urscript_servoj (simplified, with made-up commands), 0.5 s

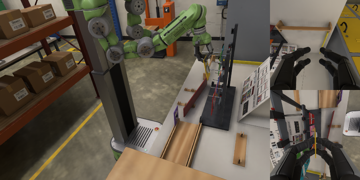R joints -24 17 63 45 112 151 -42, 583 -1 342, 20 -1 -98, -98 0 -20, 0, tips 18 -5 145, 18 7 145, -18 7 146, -18 -5 146. L joints 54 -12 58 66 64 -103 -107, 483 531 229, 64 0 -77, 0 100 0, 24, tips 19 20 147, 18 -20 147, -18 -20 147, -18 20 147. Torso joints 772. Base. Camera 761 -995 863, -47 68 -56, 87 46 -17
right: servoj([-0.4118, 0.2902, 1.0958, 0.7918, 1.9464, 2.6419, -0.7353])
right: rq_move(255)
right: set_thumb([0.018, -0.005, 0.145])
right: set_index([0.018, 0.007, 0.145])
right: set_middle([-0.018, 0.007, 0.146])
right: set_ring([-0.018, -0.005, 0.146])
left: servoj([0.9440, -0.2057, 1.0037, 1.1453, 1.1106, -1.8036, -1.8625])
left: rq_move(206)
left: set_thumb([0.019, 0.020, 0.147])
left: set_index([0.018, -0.020, 0.147])
left: set_middle([-0.018, -0.020, 0.147])
left: set_ring([-0.018, 0.020, 0.147])
set_torso([0.772])
set_base([0.000, 0.000, 0.0000])

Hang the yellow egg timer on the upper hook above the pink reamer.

right: servoj([-0.4010, 0.3501, 1.0176, 0.7994, 1.9918, 2.5941, -0.7028])
right: set_thumb([0.018, 0.021, 0.128])
right: set_index([0.018, -0.031, 0.117])
right: set_middle([-0.018, -0.033, 0.116])
right: set_ring([-0.018, 0.035, 0.116])
left: servoj([0.9455, -0.2057, 1.0039, 1.1447, 1.1129, -1.8048, -1.8631])
left: rq_move(205)
left: set_ring([-0.018, 0.021, 0.146])
set_base([0.000, 0.000, -0.0001])
